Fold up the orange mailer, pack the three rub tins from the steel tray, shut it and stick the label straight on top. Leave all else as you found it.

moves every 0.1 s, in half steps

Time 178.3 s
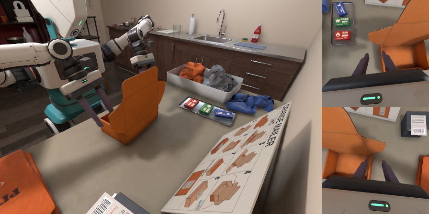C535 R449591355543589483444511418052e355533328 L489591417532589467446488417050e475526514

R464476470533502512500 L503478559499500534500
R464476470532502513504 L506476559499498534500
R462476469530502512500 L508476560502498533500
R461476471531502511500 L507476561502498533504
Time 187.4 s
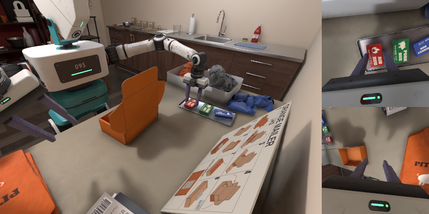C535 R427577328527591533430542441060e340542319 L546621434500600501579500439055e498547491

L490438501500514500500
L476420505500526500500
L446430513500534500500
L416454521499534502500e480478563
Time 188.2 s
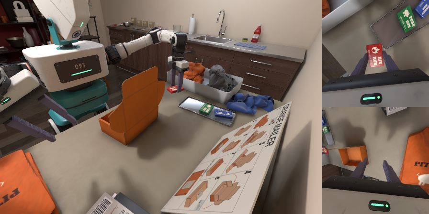C535 R427577328527591533430542441060e340542319 L518601441501600500547499412055e491542511

L396482517501532503500
L396486505501534503500
L404490478502536504500
L416494450502536504500
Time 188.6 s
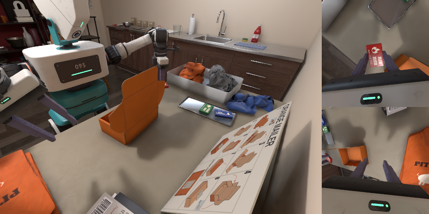C535 R427577328527591533430542441060e340542319 L496598441501600500522500402055e489541515

L430500425501536503500e511458433
L440504411499534502500e509454415
L447506403499532502500e509462404
L451506401499530502500e506472400
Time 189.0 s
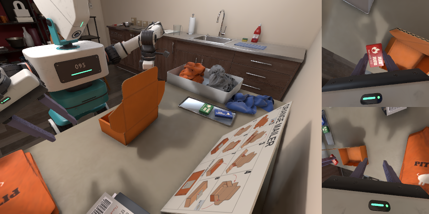C535 R427577328527591533430541441060e340542319 L482598423501600501496501400055e491532497

L452506402499530502500e500480399
L452506402497532501500e493486399
L451506401497532501500e487490401
L451506401497530501500e481494400
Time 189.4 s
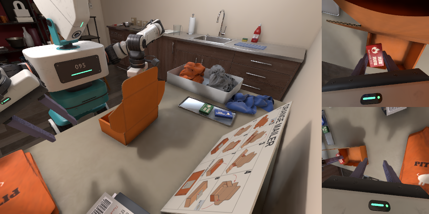C535 R427577328526591533430541441060e340542319 L472599402500600501472501404055e490528474

L451506401497530501500e477502399
L452506402497532501500e472506404
L454506407497530501500e467510408
L458504416497526501500e466512418
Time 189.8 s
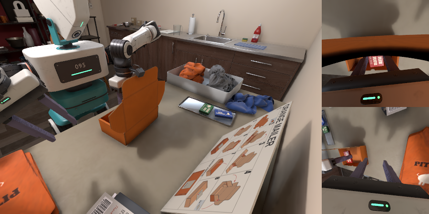C535 R427577328527591533430541441060e340542319 L461600381500600501450501413055e483529452

L474504448497516501500
L490502481
hold
L500500500500500500500
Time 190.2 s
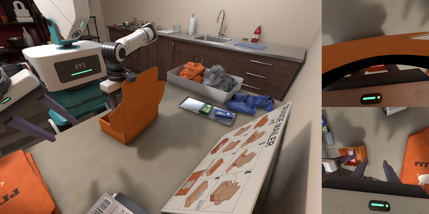C535 R427577328527591533430541441060e340542319 L458601374500600500444500417055e481530446

hold
hold
L501534498
L502568497
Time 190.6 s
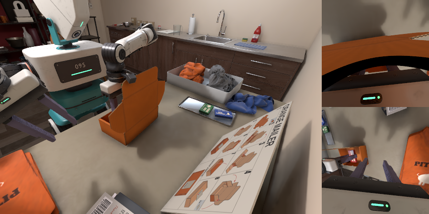C535 R427577328527591533431542441060e340542319 L458603374500600500444500417055e481531445

L501576498
L500566500
L500552500
L500538500e502512497
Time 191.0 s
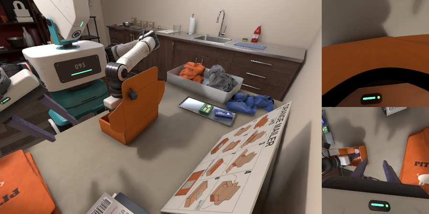C535 R427577328527591533430542441060e340542319 L458618374500600500444500417055e483538443

L500524500e499504497
L500516500500500500510
L500510500500500500507
hold
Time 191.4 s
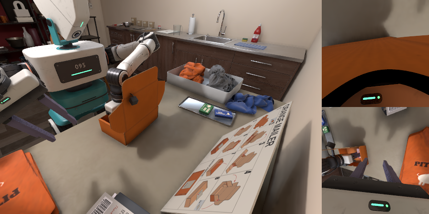C535 R427577328527591533430542441060e340542319 L458622374500600500444500417055e483539443

hold
hold
hold
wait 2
L500480500
